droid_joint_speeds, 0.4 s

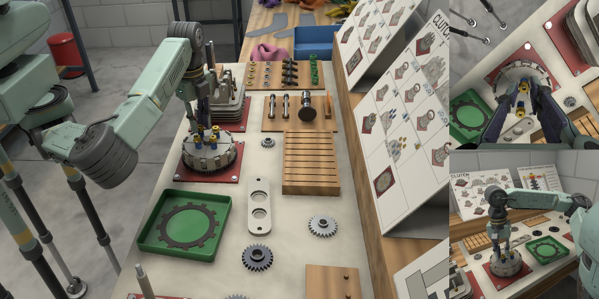R joints 45 106 -66 120 -64 102 -62, 576 121 117, 0 0 -100, 61 79 0, 23. Torso joints 595. Base. Camera 832 -716 691, -18 77 -61, 98 16 -9

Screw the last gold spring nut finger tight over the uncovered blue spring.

[0.00, 0.01, 0.00, 0.00, 0.00, -0.01, -2.18, 0.81, 0.000, 0.000, 0.000, 0.000]
